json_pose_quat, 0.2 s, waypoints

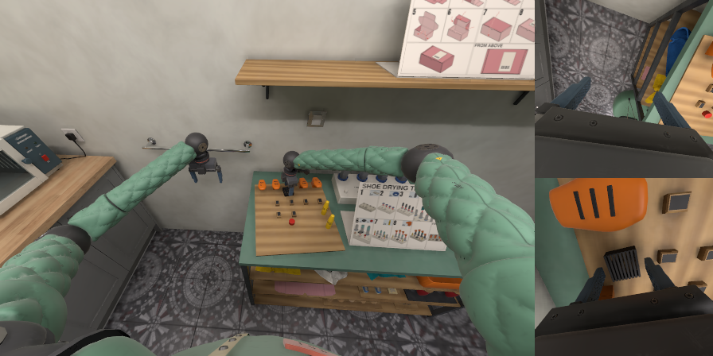R 858 -68 863, 0 0 -100, -96 -27 0, 70. L 759 330 1006, 0 0 -100, 6 -100 0, 110. Base. Camera 149 8 1637, 71 4 -70, 6 -100 0
{"right": {"position": [0.858, -0.068, 0.863], "rotation": [0.000, -0.798, 0.602, 0.000], "gripper": 0.070}, "left": {"position": [0.759, 0.330, 1.006], "rotation": [0.001, 1.000, 0.030, -0.001], "gripper": 0.110}, "base": [0.000, 0.000, 0.000]}

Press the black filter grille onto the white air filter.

{"right": {"position": [0.858, -0.068, 0.848], "rotation": [0.001, -0.798, 0.602, 0.000]}, "left": {"position": [0.760, 0.330, 1.006]}}
